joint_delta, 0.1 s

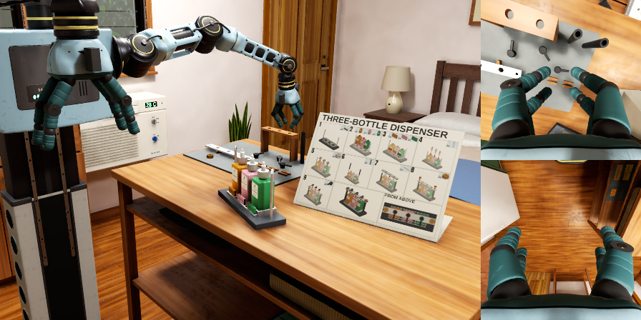R joints 114 21 -101 64 -69 98 132, 547 -131 386, 1 0 -100, 0 100 0, 112, tips 19 -66 131, 19 66 131, -19 66 131, -19 -66 131. L joints 39 109 -86 52 -55 59 -47, 118 808 181, -4 17 -98, 97 26 1, 28, tips 18 22 131, 19 -22 131, -19 -23 131, -19 22 131. Torso joints 798. Base. Camera 1174 -394 548, -70 64 -31, 67 74 1

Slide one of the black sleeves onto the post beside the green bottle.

R501502500503500500501500 L500502500503500499501499t500500500i500500500m500500500r500500500 B532527499
